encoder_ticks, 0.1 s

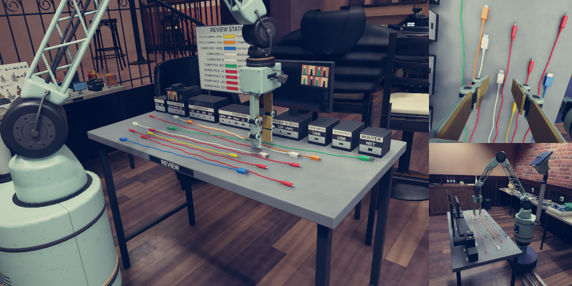R joints 24 30 119 1 32 63, 620 -260 69, 0 1 -100, -100 -4 0, 56. Torso joints 17. Base. Camera -251 -874 466, 67 65 -36, 67 -74 -8
2321,2388,3399,2058,2407,2762,56,17,0,0,2048

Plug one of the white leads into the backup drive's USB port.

2315,2396,3408,2049,2384,2787,27,17,0,0,2048
